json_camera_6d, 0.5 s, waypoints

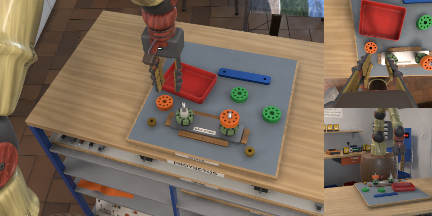R 18 -67 985, 10 61 78, 94 20 -28, 38. Camera 868, -9 -62 -78
{"arm": {"position": [0.018, -0.067, 0.985], "rotation": [0.326, -0.765, 0.556, 0.940, 0.201, -0.276], "gripper": 0.038}}

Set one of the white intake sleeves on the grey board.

{"arm": {"position": [0.056, -0.023, 0.966], "rotation": [0.329, -0.760, 0.560, 0.939, 0.202, -0.277], "gripper": 0.038}}
